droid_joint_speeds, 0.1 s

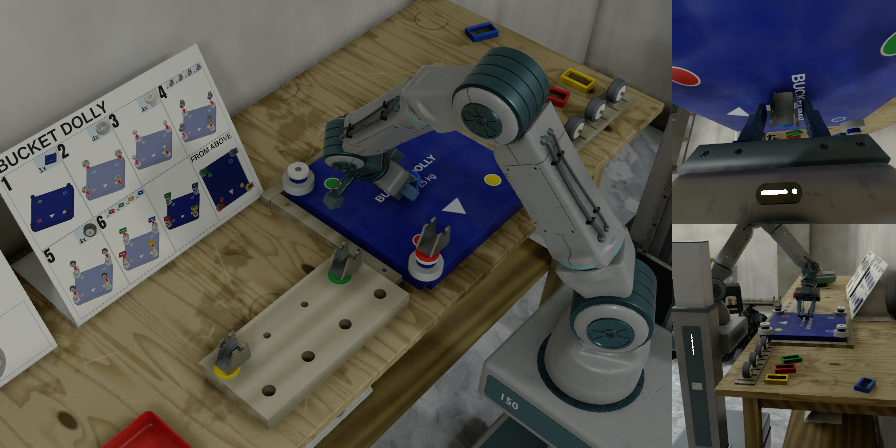R joints 62 28 -21 113 -34 54 -55, 8 -443 64, -61 4 -79, -7 -100 0, 48. Torso joints 452. Base. Camera 955 283 1200, -51 -47 -72, -69 73 1

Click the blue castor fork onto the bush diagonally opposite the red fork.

[0.00, 0.01, 0.00, 0.00, 0.00, 0.00, 0.00, 0.83, 0.000, 0.000, 0.000, 0.00]
